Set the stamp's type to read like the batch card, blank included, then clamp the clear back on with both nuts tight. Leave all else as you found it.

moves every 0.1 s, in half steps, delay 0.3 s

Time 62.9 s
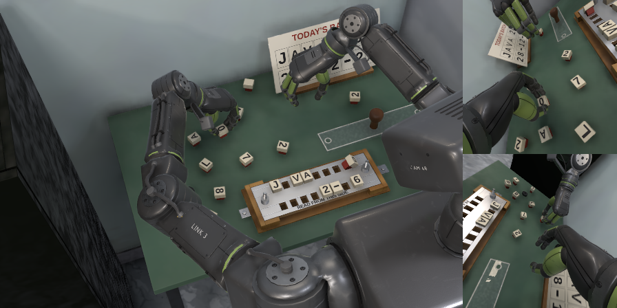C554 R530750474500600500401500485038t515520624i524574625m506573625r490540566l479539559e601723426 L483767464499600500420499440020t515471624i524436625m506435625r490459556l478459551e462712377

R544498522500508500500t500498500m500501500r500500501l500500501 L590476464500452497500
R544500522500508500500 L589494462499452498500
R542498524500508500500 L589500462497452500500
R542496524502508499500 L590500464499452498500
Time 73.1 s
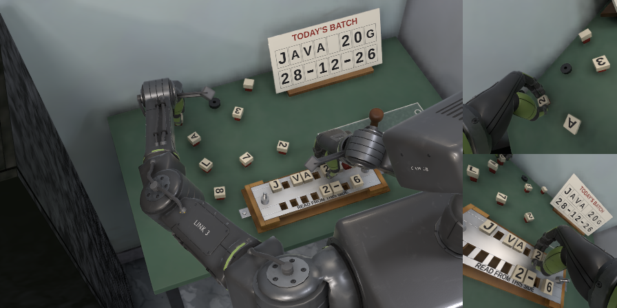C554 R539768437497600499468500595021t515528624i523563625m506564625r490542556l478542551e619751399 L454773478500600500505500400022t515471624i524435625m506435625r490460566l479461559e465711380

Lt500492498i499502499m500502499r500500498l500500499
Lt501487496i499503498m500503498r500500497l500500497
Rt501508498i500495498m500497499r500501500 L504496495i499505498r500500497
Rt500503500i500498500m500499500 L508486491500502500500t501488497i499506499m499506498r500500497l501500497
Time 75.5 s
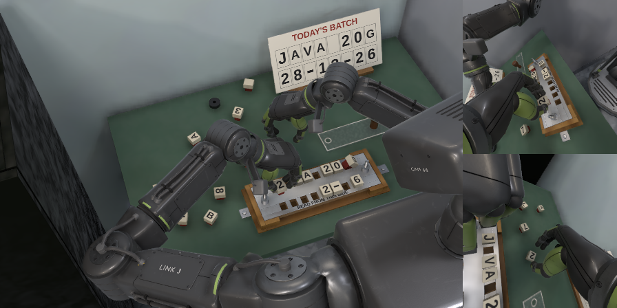C554 R516760454500600500405500532036t515521624i524572626m506572625r490540566l478539559e608734420 L515757414499600501407500464017t515470624i523437625m506438625r490458556l478458551e444712351

R503506498 L503508498
hold
hold
R502498499
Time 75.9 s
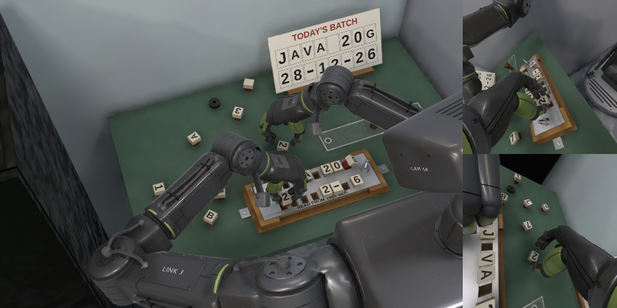C554 R516765455500600500404500529036t515521624i524572626m506572625r490540566l479539559e607734419 L517764412500600500406500467017t515470624i523437625m506438625r490458556l478458551e446716350

hold
Lt500489497r500499500
R503500500 L499500498500504500500
R504504502501502502500 L495502496500508500500
R506510501 L498506497500506500500
R504514499500500500500 L500508497
R503514498 L503512498501502502500
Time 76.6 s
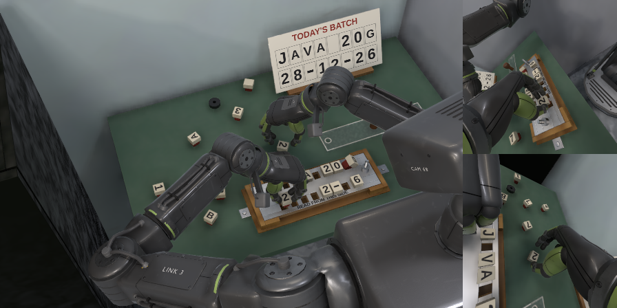C554 R516765455500600500404500529036t515521624i524572626m506572625r490540566l479539559e607734419 L517764412500600500405500468017t515470624i523437625m506438625r490457556l478458551e446716350

R500512497t500504500i500494500m500495500 L502516499
R502508499 L502514499
R502504499t500504500i500494500m500495500 L502508499
Rt500503500i500494500m500495500
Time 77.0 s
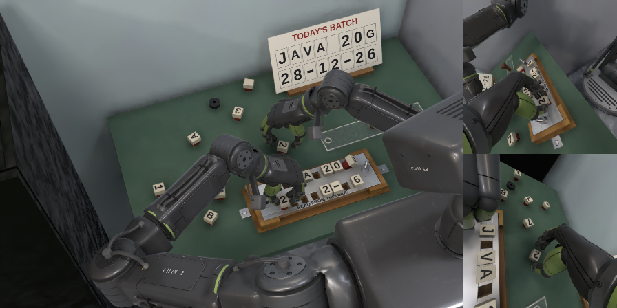C554 R516769455500600500404500529035t515522624i524572626m506572625r490540566l479539559e607736418 L517767412500600500404500471017t515470624i523437625m506438625r490457556l478458551e446717350

Rt500503500i500494500m500495500
Rt500503500i500494499m500495500
Rt500501500i500498499m500499500
Rt501505499i500497499m500499499
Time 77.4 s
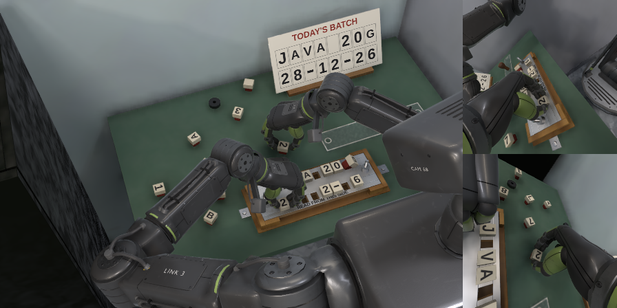C554 R516770455500600500404500529024t515526624i524564626m506565625r490540566l479539559e607736418 L517769412500600500404500471017t515470624i523437625m506438625r490457556l478458551e446718350

Rt501510498i499496499m500497499r500500497l501500498
Rt501513497i499494499m499496498 Lt500492498i500504499m500504498
R505488496500496500500i499494498m499495498r500500497l501500497 Lt500497500i500501500m500501500
R508472494500488500500t501512497i499492498m500494498r500500497l501500497 Lt500501500i500499500m500499500
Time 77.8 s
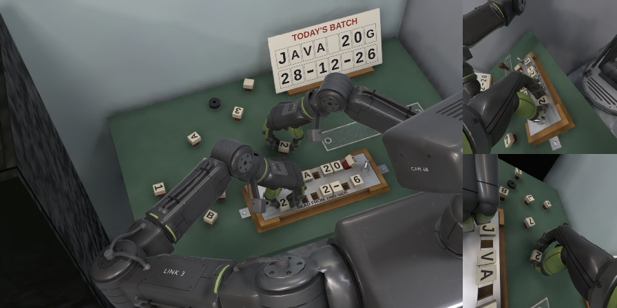C554 R516770455500600500404500529022t515525624i524562625m507564625r490540566l479539559e607736418 L517769412500600500404500471017t515470624i523437625m506438625r490457556l478458551e446718350

R516446488500472500500m500494498r500500497 Lt500503500i500497500m500497500
R525426479500456500500r500500497l500500498 L503496500t500505500i500495500m500495500
R534432472498442501500r500500497l500500498 L503486500i500495500m500495500r500500503l501502504
R538450467498434501500 L500472500r500501504l500501503
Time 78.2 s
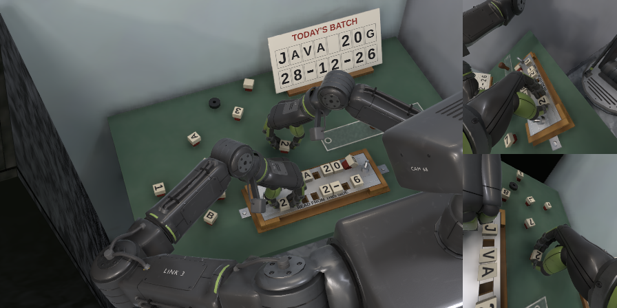C554 R517768455500600500403500525020t515527624i524562626m506563625r490540562l479539556e608735419 L516769412500600500404500471019t515471625i524437626m506437626r490457556l478458551e446718350

R540472466498430501500r500501498l500501498 L492452506500498500500r500502507l501502506
R540490466497428500500 L481442519500494500500t500503500i500497500m500496500r500501504l500501503
R540498466499428498500 L460456540500490500500i500497500m500497500r500499503l500500503
R538498467499428498500r499501499l500501499 L438478558499486498500r500500502l500500502
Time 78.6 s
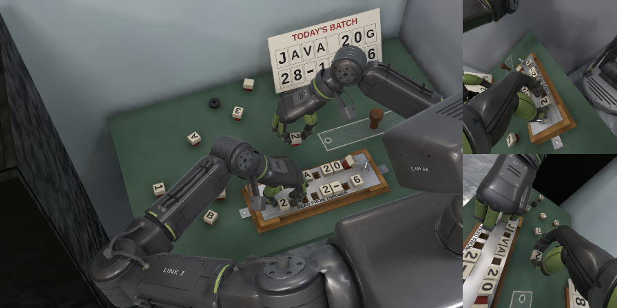C554 R523755449500600501401500485020t515527624i524562626m506563625r491540559l479539553e611729424 L516766412500600500404500471029t515475625i524431626m506431625r490458559l478460553e446717350

R538498467497428500500 L424490568500484500500r500500502
R538498467497430500500 L418494575500482500500
R540498466497430500500r500501499l500501499e492478513 L417496576500482500500r500501501l501500501e507488530
R540496466500430500500e499462523 L417496576501482502500r500501501l501500501
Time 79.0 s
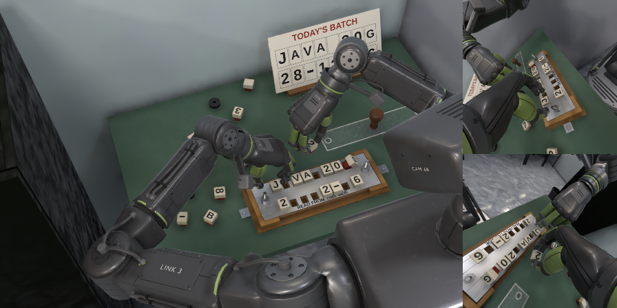C554 R531754442500600501423500437020t515527624i524562626m506563625r490541557l479540552e611725426 L507758421500600500407500464035t514478625i524428626m506428626r490458563l478460558e445713352

R540498466500428500500e502452526 L418496578501482502500
R541498468499430498500e499446526 L420496576503482500500r500500501
R539500469497432500500e498446524 L420498574501482502500
R535504470497436500500e499450518 L424500568501482502500
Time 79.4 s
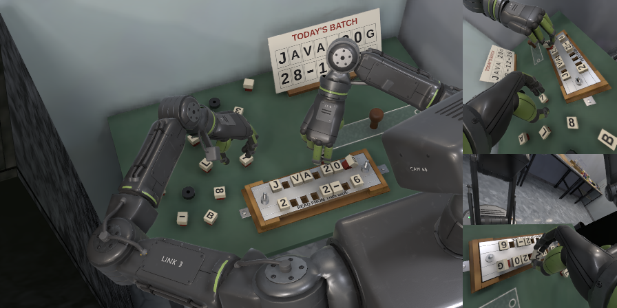C554 R539754435499600501466500406020t515527624i524562626m506563625r490542556l478542551e611720429 L489758438500600499412500452035t514478625i524428626m506428626r490459565l479461559e446710357

R528518474499450498500e494466512 L442516553501486502500
R521530482500466500500e492482506 L462530536501490502500
R513536491500482500500e494492502 L481536519
R506532495500494500500e494500499 L495530506
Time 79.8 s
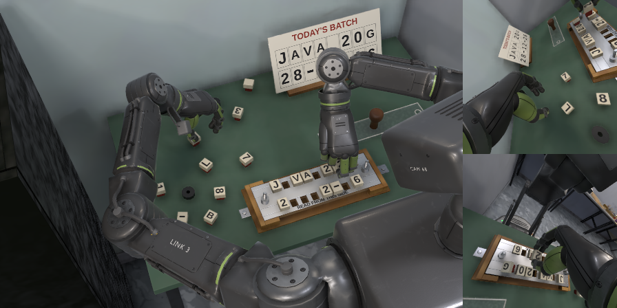C554 R547754428500600500517500401020t515527624i524562626m506563625r490542556l478542551e611709434 L471758454501600499419500441035t514478625i524428626m506428626r490459566l479461559e452708368

R503520498 L502520499
R502506499
R502500499 L503500498
hold
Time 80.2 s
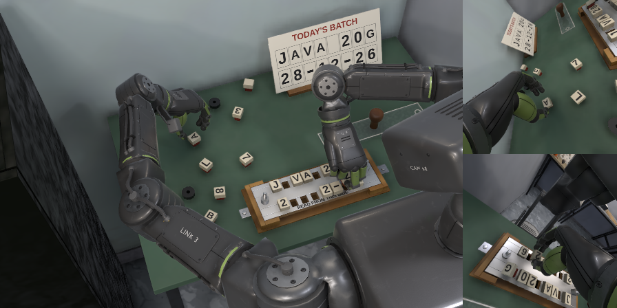C554 R550763426500600500533500406020t515527624i524562626m506563625r490542556l478542551e610707435 L465766460501600499422500437035t514478625i524428626m506428626r490459566l479461559e458709375

hold
L502496499
hold
hold
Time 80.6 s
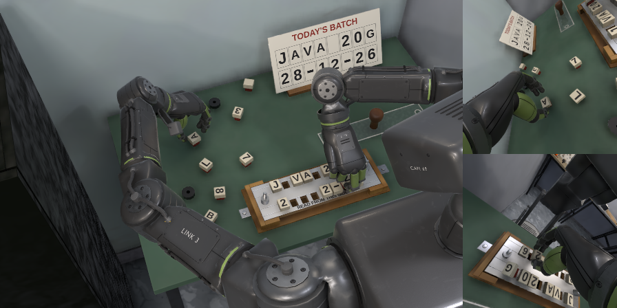C554 R550763426500600500533500405020t515527624i524562626m506563625r490542556l478542551e610707435 L465767460500600500422500437035t514478625i524428626m506428626r490459566l479461559e458709375

R506500498500506500500 L503498500
R508502497500512500500 L501500502
R506504498500510500500 L501502504501502502500
R504508499 L501504504
R503512500 L501508502500502500500
R502514499 L502514499
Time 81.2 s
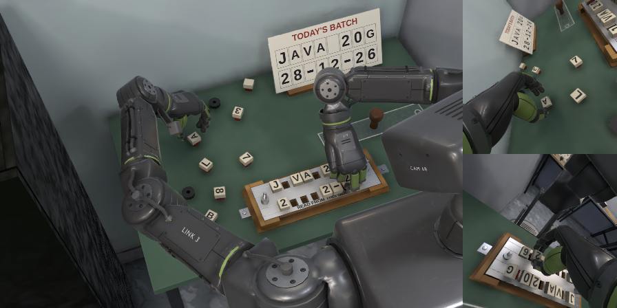C554 R550763426500600500528500404020t515527624i524562626m506563625r490542556l478542551e612708435 L465767460500600500422500437035t514478625i524428626m506428626r490459566l479461559e458709375

R500512497 L503518498
R503508498 L503518498t501494500i500506500m500505500
L502510496
R502500499 L503504498t500494500i500506500m500506500
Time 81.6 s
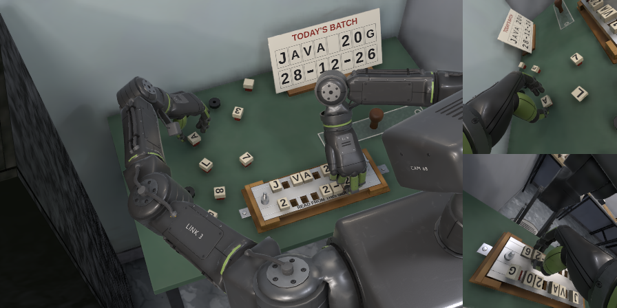C554 R550766426500600500527500404020t515527624i524562626m506563625r490542556l478542551e612709434 L464769461500600500421500438035t514478625i524428626m506428626r490459566l479461559e461709378

Lt500495500i500506500m500506500
L503498498t500495500i500506500m500506500
Lt500498499i500502499m500501499
Lt501493498i499502499m500502499r500500499l500500499
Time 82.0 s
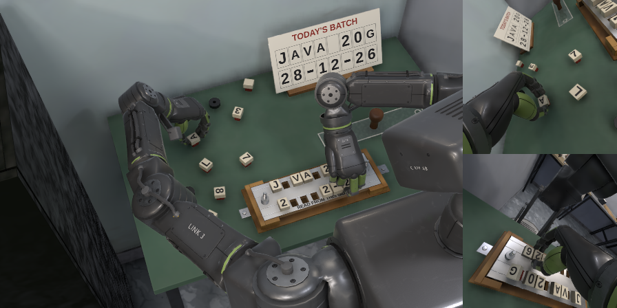C554 R550768426500600500527500404020t515527624i524562626m506563625r490542556l478542551e612710434 L464773461500600500421500438023t515472625i524434626m506434626r490459566l479461559e462710378

Lt501488496i499504498m500504497r500500497l500500497
Lt501487497m500505498l501500497
Rt502509498i499494498m500496499r500501500 L503494498i499506498m500506498r500500497
Rt501503500i500498500m500499500 L506484495500504500500r500500497l501499498
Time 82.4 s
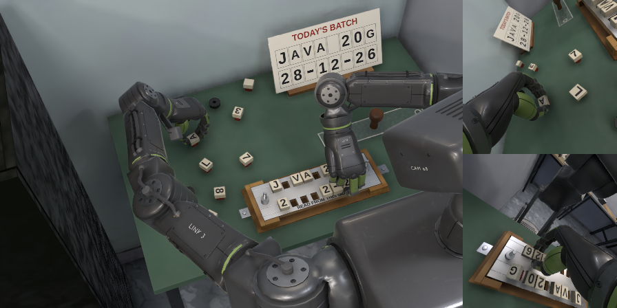C554 R550768426500600500527500404020t515527624i524562626m506563625r490542556l478542551e612710434 L465773461500600500421500438022t515472625i524436626m506435626r490459566l479461559e462710378

Rt500499500i500501500m500501500r500499500 L513470491500512500500l500500498
Rt500497500i500503500m500503500r500499500 L529444479500528500500r500500497l500500498
R502496499t500495500i500505500m500505500 L546422468501544502500l500500498
R503486500500502500500t500495500i500509500m500506500r500500503l500498504 L560422461501556502500r500499497l500499498
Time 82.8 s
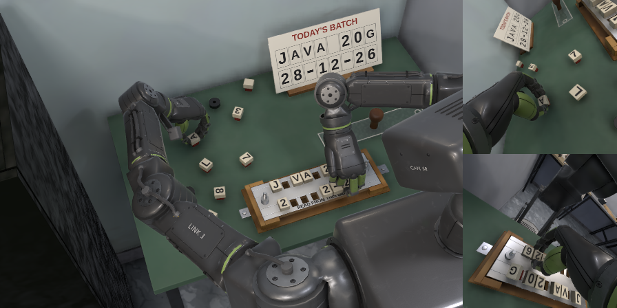C554 R550768426500600500527500404021t515526624i524562626m506563625r490543556l478542551e612710434 L465772461500600500420500439020t515471625i523436625m507435625r490460562l479461556e462710378

R499472506500508500500t500499500i500506500r500499504l500499503 L568436455500564500500
R492446523501526502500t500501500i500503499r500499508l501498506 L572460452497568500500e513484518
R482424543501546502500t500499500i500503499m500503500l500500503 L573484451497570500500r500499498l500499498e518490521
R475424563500566500500l500500503 L572496452500570500500
